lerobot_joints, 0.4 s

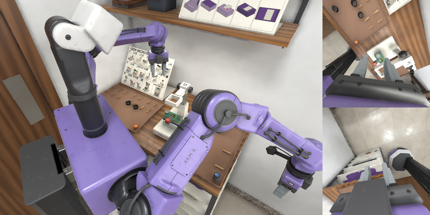R joints 135 -10 -34 90 -163 69 -162, 531 -389 172, 0 0 -100, -98 -22 0, 36. L joints 145 58 55 102 -20 -121 -32, 462 296 339, 1 0 -100, 93 -37 1, 46. Torso joints 824. Base. Camera 6 -408 812, 43 64 -64, 83 -56 0
{"right_j1.pos": 134.6, "right_j2.pos": -10.4, "right_j3.pos": -34.0, "right_j4.pos": 90.2, "right_j5.pos": -162.9, "right_j6.pos": 68.9, "right_j7.pos": -161.6, "right_grip.pos": 38, "left_j1.pos": 145.4, "left_j2.pos": 57.6, "left_j3.pos": 54.9, "left_j4.pos": 102.1, "left_j5.pos": -19.7, "left_j6.pos": -120.7, "left_j7.pos": -32.4, "left_grip.pos": 49, "t1.pos": 823.9, "forward.pos": 0.0, "left.pos": 0.0, "turn_left.pos": 0.0}

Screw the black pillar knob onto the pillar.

{"right_j1.pos": 134.5, "right_j2.pos": -10.4, "right_j3.pos": -34.0, "right_j4.pos": 90.2, "right_j5.pos": -162.8, "right_j6.pos": 68.7, "right_j7.pos": -161.5, "right_grip.pos": 38, "left_j1.pos": 157.6, "left_j2.pos": 83.5, "left_j3.pos": 46.0, "left_j4.pos": 117.1, "left_j5.pos": -21.0, "left_j6.pos": -137.4, "left_j7.pos": 17.6, "left_grip.pos": 49, "t1.pos": 824.4, "forward.pos": 0.0, "left.pos": 0.0, "turn_left.pos": 0.0}
